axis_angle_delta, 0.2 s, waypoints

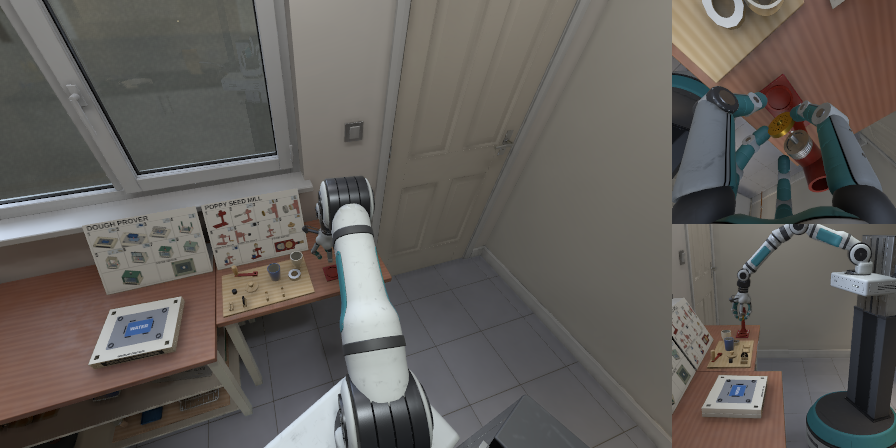R 630 -339 871, 8 -10 -99, -36 -93 6, 92, tips 0 -45 147, 24 -7 148, 34 47 146, -35 48 146, -24 -8 148. Base. Camera 9 131 1731, 58 -47 -67, -63 -78 0

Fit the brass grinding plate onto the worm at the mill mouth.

position: -0.2 -0.9 -0.2; rotation: 0.10 -0.11 -0.99 1.2; thumb: 0.0 -0.1 0.0; index: -1.7 0.1 -0.8; middle: 0.0 0.0 0.0; ring: 0.1 -0.1 0.0; little: 1.7 0.1 -0.8
base: 0.0 0.0 -0.1
